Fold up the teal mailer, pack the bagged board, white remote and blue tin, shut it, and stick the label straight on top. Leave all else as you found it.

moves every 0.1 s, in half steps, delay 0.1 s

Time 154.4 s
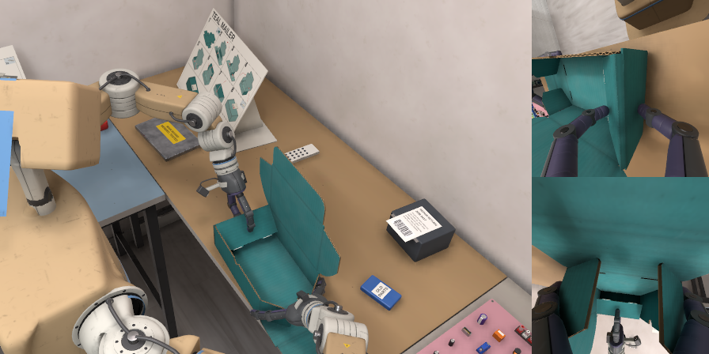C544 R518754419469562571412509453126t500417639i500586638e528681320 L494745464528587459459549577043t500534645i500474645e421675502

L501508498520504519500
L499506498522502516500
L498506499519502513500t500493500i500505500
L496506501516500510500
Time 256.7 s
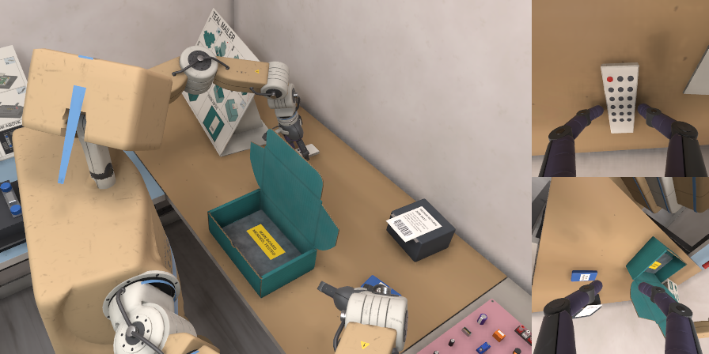C544 R542717393491577564413463532052t500465646i500534647e518660300 L531754545526595516449500586045t500531646i500469646e461671522

L496500499t500487497i500521495
L496500501500502500500t500477492i500535486
Lt500471489i500539482
hold
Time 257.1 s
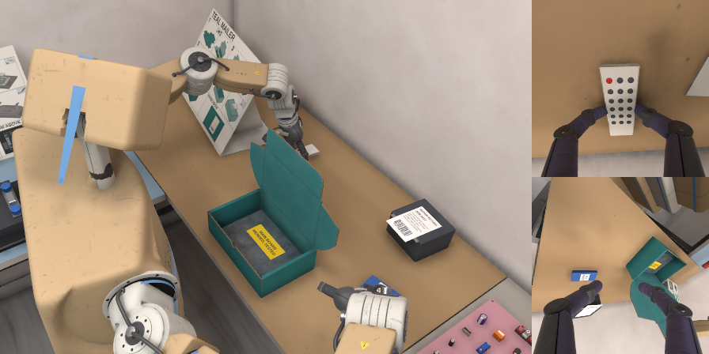C544 R542717393491577564413463532052t500465646i500534647e518660300 L531754546527595516450500587036t500527645i500475645e461671522

Lt500476491i500532487
Lt500477492i500531488
Lt500474490i500535485
Lt500477492i500531488
L496490499t500478493i500530489
L495478497t500483495i500523493
L496462499t500485496i500523493
L496446499t500489497i500518495
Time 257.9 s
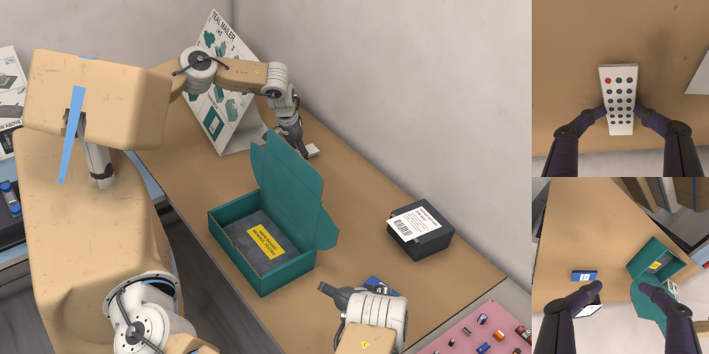C544 R542717393491577564413463532052t500465646i500534647e518660300 L531753545527595515450500587036t500526645i500474646e460670522

L491428497t500487496i500520494
L488418495t500485495i500523492
L490440495t500482494i500526491
L493468496t500480493i500529489
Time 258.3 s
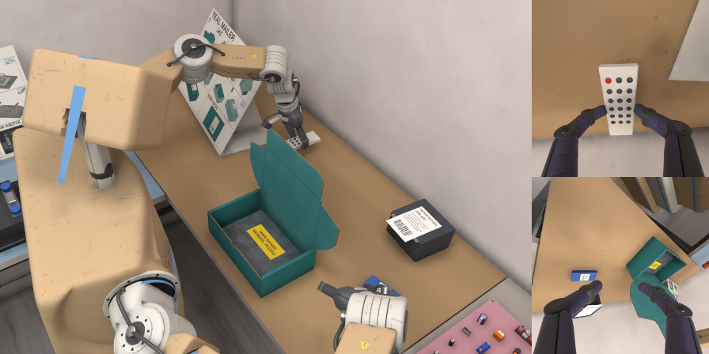C544 R542717393491577564413463532052t500465646i500534647e518660300 L530740545527595516450500587036t500527646i500474646e458662523

Lt500478492i500532487
Lt500476491i500535485
hold
Li500534485
L498492494498500499500t500477491i500533486
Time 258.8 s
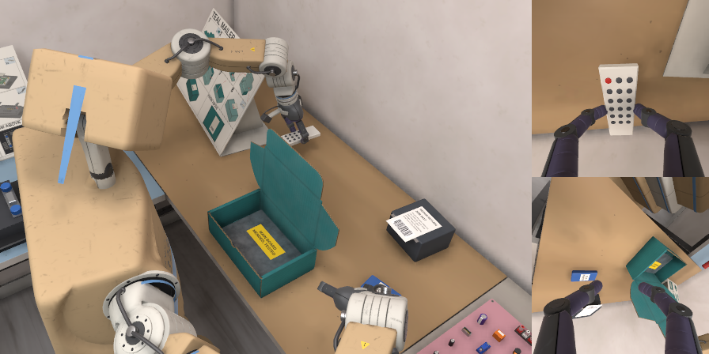C544 R542717393491577564413463532052t500465646i500534647e518660300 L529736545527595515450500587035t500526646i500474646e458660523

L510466470491498490500e494480500
L522438441482498482500
L521418418475500478500
L516412409471500480500
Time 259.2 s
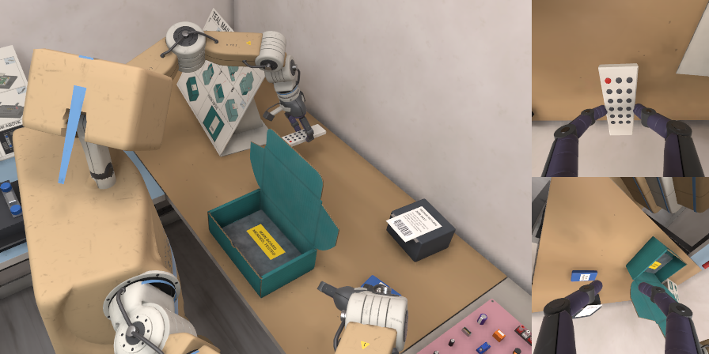C544 R542717393491577564413463532052t500465646i500534647e518660300 L533728536534594508450511586035t500526645i500474646e455656524

L507434435479500486500
L502464464488500493500
L498488486
hold
